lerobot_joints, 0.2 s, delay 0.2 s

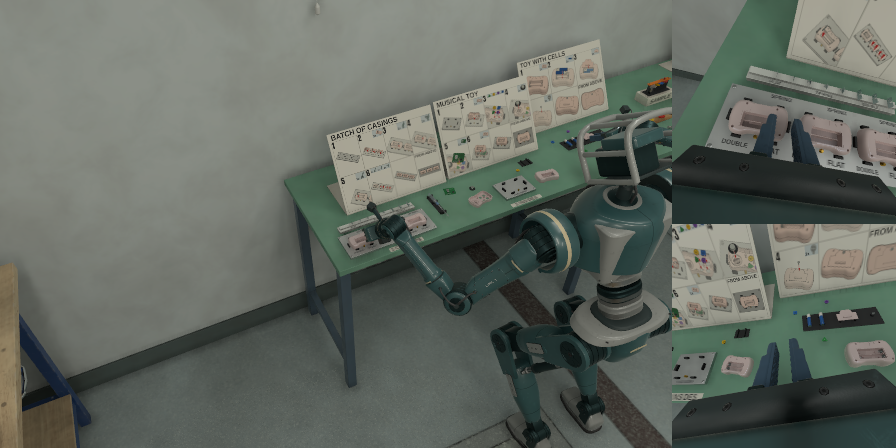R joints 68 95 -63 129 -117 45 39, 473 -356 973, 82 13 -56, 15 -99 -1, 16. L joints 15 39 33 97 -135 88 -20, 487 557 869, 70 3 -71, 3 -100 -2, 22. Torso joints 286. Base. Camera -792 1158 2242, 68 -25 -68, -40 -92 -6
{"right_j1.pos": 68.3, "right_j2.pos": 94.5, "right_j3.pos": -63.1, "right_j4.pos": 129.2, "right_j5.pos": -116.6, "right_j6.pos": 44.5, "right_j7.pos": 39.5, "right_grip.pos": 15, "left_j1.pos": 15.4, "left_j2.pos": 38.7, "left_j3.pos": 33.2, "left_j4.pos": 96.7, "left_j5.pos": -135.3, "left_j6.pos": 87.6, "left_j7.pos": -19.9, "left_grip.pos": 20, "t1.pos": 286.0, "forward.pos": 0.0, "left.pos": 0.0, "turn_left.pos": 0.0}

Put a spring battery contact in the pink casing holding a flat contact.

{"right_j1.pos": 68.1, "right_j2.pos": 94.5, "right_j3.pos": -63.3, "right_j4.pos": 129.2, "right_j5.pos": -116.9, "right_j6.pos": 44.3, "right_j7.pos": 39.7, "right_grip.pos": 15, "left_j1.pos": 21.4, "left_j2.pos": 37.5, "left_j3.pos": 28.2, "left_j4.pos": 94.0, "left_j5.pos": -137.3, "left_j6.pos": 83.5, "left_j7.pos": -19.0, "left_grip.pos": 20, "t1.pos": 287.3, "forward.pos": 0.1, "left.pos": -0.1, "turn_left.pos": 0.0}
